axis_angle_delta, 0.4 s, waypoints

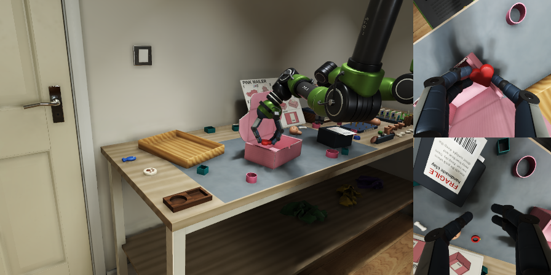R 545 -296 929, -1 0 -100, -52 85 0, 33, tips 0 -25 146, 12 24 146, -12 24 147. L 489 113 915, 0 1 -100, 54 84 1, 32, tips 0 25 145, 12 -26 147, -12 -23 146. Base. Camera -257 910 1277, 78 -54 -32, -56 -83 3

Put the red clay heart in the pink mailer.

right position: 0.0 0.0 0.0; gripper: 3.3; thumb: 0.0 0.0 0.0; index: 0.0 0.0 0.0; middle: 0.0 -0.1 0.0
left position: 4.8 -14.3 -0.3; rotation: -0.01 0.00 -1.00 32.3; gripper: 1.8; thumb: 0.0 -0.8 -0.2; index: 0.0 0.7 -0.2; middle: 0.0 0.7 -0.2
base: 0.0 0.0 0.0
